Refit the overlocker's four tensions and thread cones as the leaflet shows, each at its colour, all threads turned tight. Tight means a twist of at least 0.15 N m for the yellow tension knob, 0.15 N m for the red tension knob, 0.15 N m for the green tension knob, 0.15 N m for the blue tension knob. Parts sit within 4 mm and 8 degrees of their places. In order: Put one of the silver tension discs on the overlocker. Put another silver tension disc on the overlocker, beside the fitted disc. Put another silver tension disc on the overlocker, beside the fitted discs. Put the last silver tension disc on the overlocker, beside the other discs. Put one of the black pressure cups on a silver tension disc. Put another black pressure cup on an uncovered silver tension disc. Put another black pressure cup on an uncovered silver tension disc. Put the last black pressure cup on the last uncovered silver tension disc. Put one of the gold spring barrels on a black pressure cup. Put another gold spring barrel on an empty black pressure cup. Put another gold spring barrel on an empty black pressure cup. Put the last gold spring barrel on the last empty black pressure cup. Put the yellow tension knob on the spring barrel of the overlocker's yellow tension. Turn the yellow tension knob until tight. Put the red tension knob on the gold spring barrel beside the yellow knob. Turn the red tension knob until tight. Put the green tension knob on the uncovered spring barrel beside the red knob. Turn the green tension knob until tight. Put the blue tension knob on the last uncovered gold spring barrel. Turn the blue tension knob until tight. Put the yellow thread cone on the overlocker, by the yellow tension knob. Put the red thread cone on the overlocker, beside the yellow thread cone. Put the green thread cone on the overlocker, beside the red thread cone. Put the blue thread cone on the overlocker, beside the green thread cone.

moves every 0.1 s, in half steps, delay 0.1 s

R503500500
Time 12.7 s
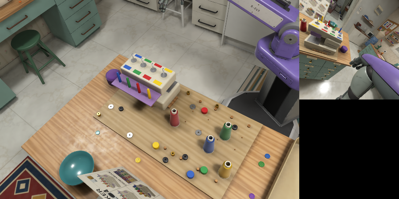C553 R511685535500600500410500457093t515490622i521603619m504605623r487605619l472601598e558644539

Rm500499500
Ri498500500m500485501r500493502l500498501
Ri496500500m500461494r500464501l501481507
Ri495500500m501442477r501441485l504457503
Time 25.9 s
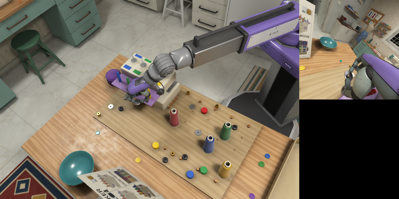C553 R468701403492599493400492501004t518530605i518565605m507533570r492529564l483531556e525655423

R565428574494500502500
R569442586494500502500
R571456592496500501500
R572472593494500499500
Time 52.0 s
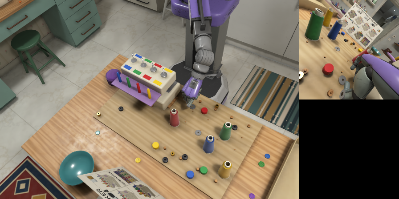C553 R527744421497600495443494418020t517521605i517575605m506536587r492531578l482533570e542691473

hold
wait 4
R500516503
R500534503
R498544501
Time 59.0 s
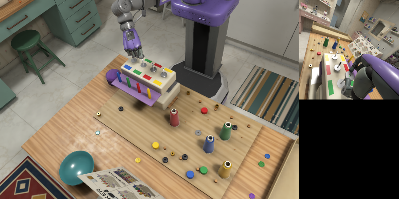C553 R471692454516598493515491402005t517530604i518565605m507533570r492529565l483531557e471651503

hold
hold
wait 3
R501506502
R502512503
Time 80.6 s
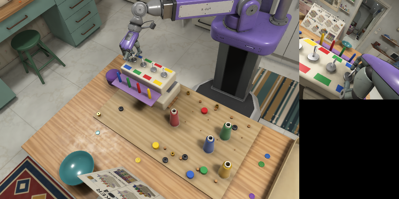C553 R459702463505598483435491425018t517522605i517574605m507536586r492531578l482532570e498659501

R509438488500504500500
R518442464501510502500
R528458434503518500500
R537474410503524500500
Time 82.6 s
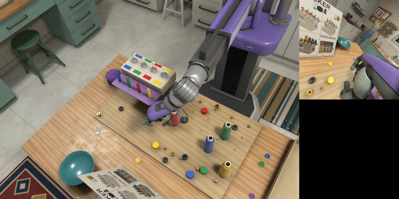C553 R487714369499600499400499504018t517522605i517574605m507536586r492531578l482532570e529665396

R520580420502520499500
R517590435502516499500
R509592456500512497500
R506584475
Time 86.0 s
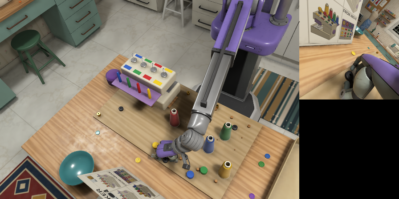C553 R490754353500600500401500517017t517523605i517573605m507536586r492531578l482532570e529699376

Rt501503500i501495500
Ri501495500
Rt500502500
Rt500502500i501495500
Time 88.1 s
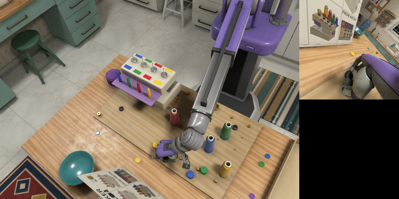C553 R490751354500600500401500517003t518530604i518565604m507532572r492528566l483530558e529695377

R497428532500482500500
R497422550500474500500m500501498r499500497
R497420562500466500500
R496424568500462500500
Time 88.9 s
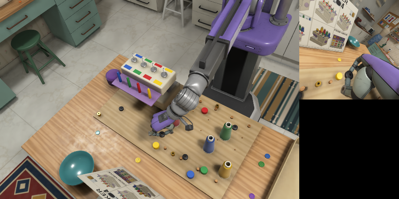C553 R488723374500600500403500476004t518530604i518565604m507533570r492528564l483531557e528671410

R495440574500460500500
R493440575500460500500
R493442578500462500500
R493442578500462500500
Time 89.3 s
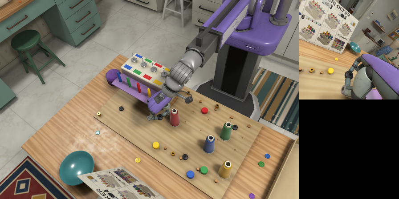C553 R487711389500600500413500451004t518530604i518565604m507533570r492528564l483531557e526661430

R494446579500462500500
R493448580500460500500
R492452583500460500500
R492456583502460499500
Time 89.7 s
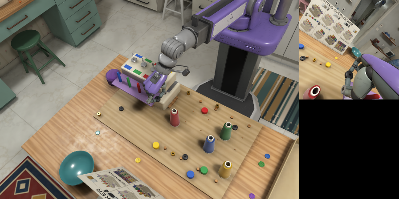C553 R486700404499600500429499429004t518530604i518565604m507533570r492528564l483531557e521653448

R493460585502462499500
R492462586502460499500
R491466589502460499500
R490470590500460497500
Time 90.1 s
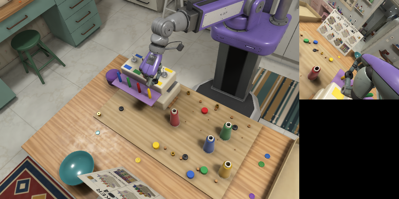C553 R485692421499600500451500413004t518530604i518565604m507533570r492528564l483531557e516647465

R491476592500462497500
R492482586502464499500
R492494576502468499500t499504498r500501499
R494506562502474499500
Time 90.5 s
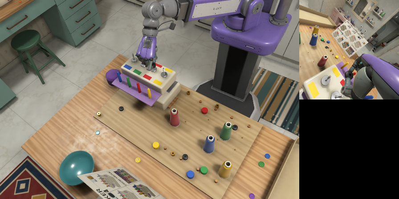C553 R483688438499600500475499403004t518530604i518565604m507533570r492528564l483531557e509644480

R496520538502484499500
R500528517
R501522504
R501512502
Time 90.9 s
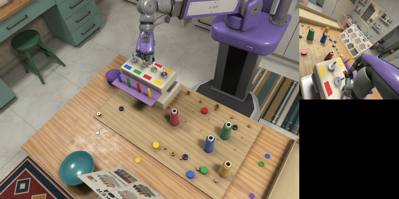C553 R482692445500600500485500401004t517530604i518565604m507533570r492529564l483531557e507648484

hold
hold
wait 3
R504500502
hold
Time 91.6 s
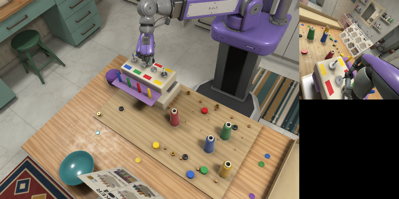C553 R482692445500600500485500401004t517530604i518565604m507533570r492529564l483531557e507648483

hold
R503500500
hold
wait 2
R501504502508500491500
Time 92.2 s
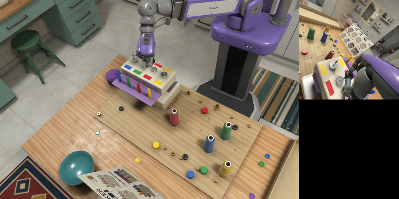C553 R482693445500600500485500401004t517530604i518565604m507533570r492529564l483531557e507648483

R503508500514500485500
R503510500513500488500
R504508502
R501508502
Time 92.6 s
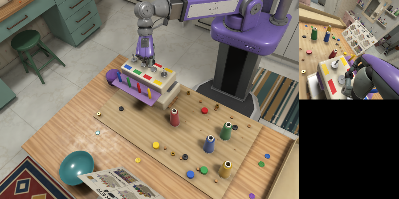C553 R483694445507599508485509402004t517530604i518565604m507533570r492529564l483531557e503648480

R501508502
R501508502
R503506500
hold
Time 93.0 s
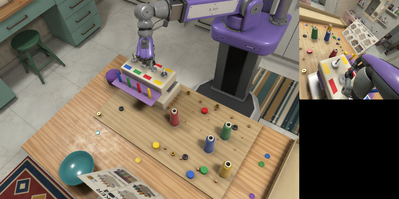C553 R483696445507599508485509402004t517530604i518565604m507533570r492529564l483531557e503649480

hold
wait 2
R501514502t501505497i500496499
R501528502
R503538500
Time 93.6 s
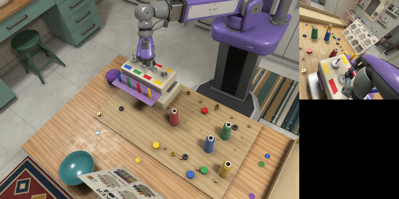C553 R483698445507599508485509402004t517530604i518565605m507533570r492529564l483531557e503651480

R503534500
R503524500
R503516500t500504498i500497499r500500499
Rt500501500i500499500
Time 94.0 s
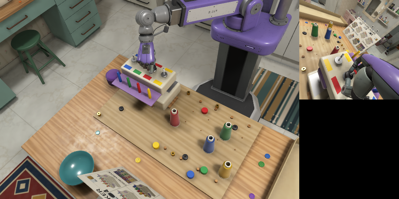C553 R483704445507599508485509401004t518530604i518565605m507533570r492529564l483531557e504656480

Rt500499500i500501500r499500500
Rr499500500
R501500502t500499500i500501500r500500499
Rt500499500i500501500r500500499
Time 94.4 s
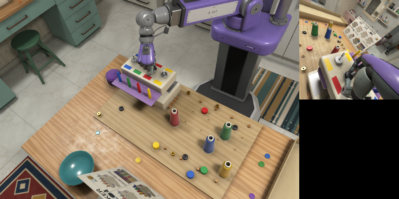C553 R483705445507599508485509401006t517529604i518566605m507533570r492529565l483531557e504656480

Rt500496501i499503500
Rt499494500i499505500m500500505r500500503l500499504
Rt499496499m500501510l500500504
Rt500498499m500501511r500501509l500500509
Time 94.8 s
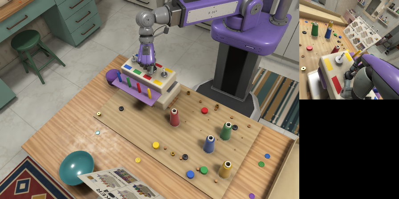C553 R483705445507599508485509402013t517524604i517571605m507533574r492529567l482531559e504656480

Rm499502510l500500505
Rm499503508l500501508
Rm500503505r499501503l500501506
Rm500501503r499501503l500501502
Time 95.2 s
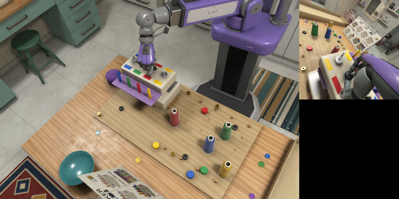C553 R483705445507599508485509402015t517524604i517572605m506535585r492530575l482531567e504656480

Rm500501502r499501503l500501502
Rr500501502l500501502
R501494502
R501482502
R503464500t500499500i500501500l500500501
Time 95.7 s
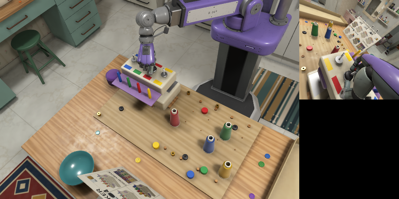C553 R483704445507599508485509402015t517524604i517572605m506536587r491531578l482532569e504655480

R503446500
R508442487498498501500
R514448462498496504500
R526468431498494507500
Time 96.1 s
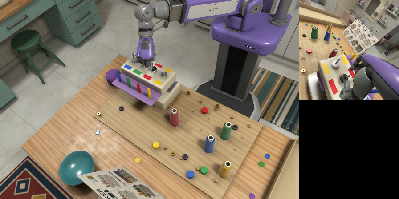C553 R483695444506600507485508401017t517523604i517573605m506536587r491531578l482532570e504648480

R533488408498490511500
R538508394498488511500
R540522390496488511500
R538536394496490511500
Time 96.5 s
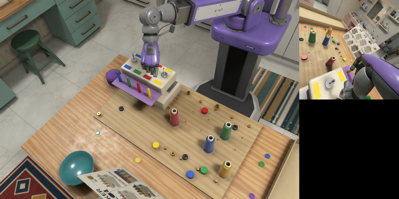C553 R489692424499600507492507401017t517523604i517573605m506536587r491531578l482532570e510647461

R538546397496490511500
R535556399496488508500
R533562403496488508500
R532566406496488508500
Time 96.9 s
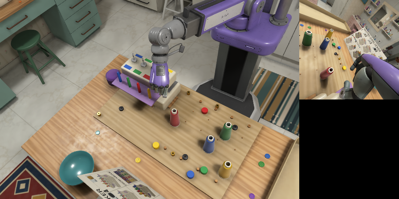C553 R495702403492600505499505400017t517523604i517573605m506536587r491531578l482532570e516655445

R532566406495490506500
R534566405495490506500
R534564405495488506500
R535564404496488508500
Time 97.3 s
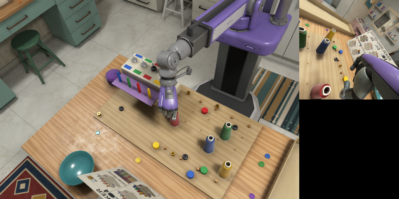C553 R501715384487599503506503400017t517523604i517573605m506536587r491531578l482532570e520666428

R534564405494488509500
R533566408494490509500
R533570413495490506500
R527572430495492506500
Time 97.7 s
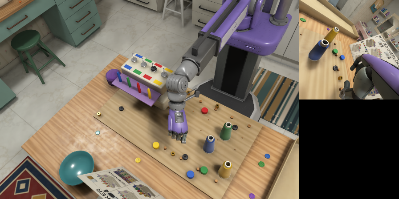C553 R507727365482598499514502401017t517523604i517573605m506536587r491531578l482532570e525677412

R519570448495494504500
R511562472497496502500
R503548490
R501532502
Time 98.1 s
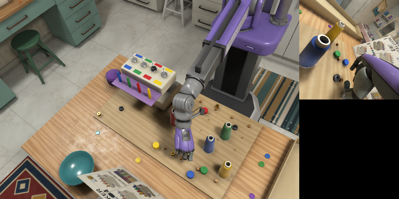C553 R511740355480598497518501402017t517523604i517573605m506536587r491531578l482532570e526688406

R500518503
hold
hold
hold
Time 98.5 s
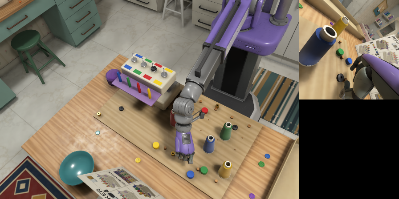C553 R511744355480598497518500402017t517523604i517573605m506536587r491531578l482532570e526690406

R501500502
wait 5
R500518503
R498534501
R498542501
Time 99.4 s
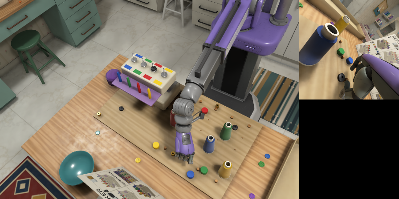C553 R511747355480598497518500402017t517523604i517573605m506536587r491531578l482532570e526693406

R501538502
R501530502
R501518502
R501510502
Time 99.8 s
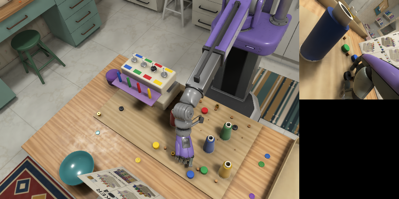C553 R511754355480598497518500402017t517523604i517573605m506536587r491531578l482532570e526698406

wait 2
R500502503t500502500i500499500
Rt500505500i500496500
hold
Rt500504500
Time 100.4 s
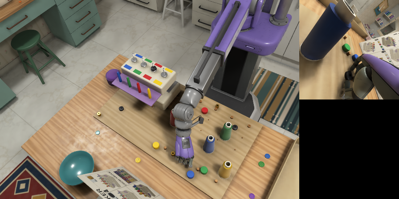C553 R511754355480598496518500402014t517525604i517572605m506536587r491531578l482532570e526698406

Ri500496500
Rt500502500i501496500
Ri501496500
Rt500502500i501495500
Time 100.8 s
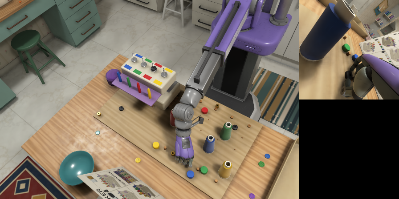C553 R511754355480598496518500402010t517528604i517570605m506536587r491531578l482532570e526698406

Rt500502500
Rt500502500i500495500
Rt500501500i500498500
Rt500500499i500498499m500500499r500500499l501500500
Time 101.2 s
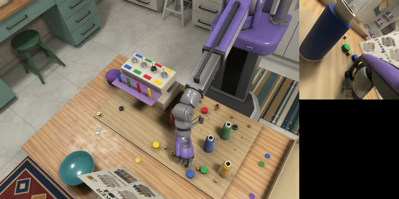C553 R511754355480598496518500402006t517530604i518567605m506536587r491531578l482532570e526698406

Rt501502498i501495498m500498496r500499496l501500497
Rl502499496
Rt501504498m500498496r500499496
Ri501495499m500498496r500499496l502500496
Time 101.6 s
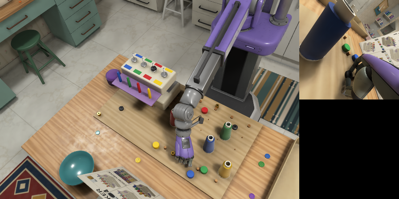C553 R511754355480598496518500402005t518530603i518566604m506535583r492531575l483531566e526699406

Rm500498496r500499496l501500496
Rm500499496r500499496
Rt500505499m500499496r500499496l501499496
Rm500499496r500499496l501500496
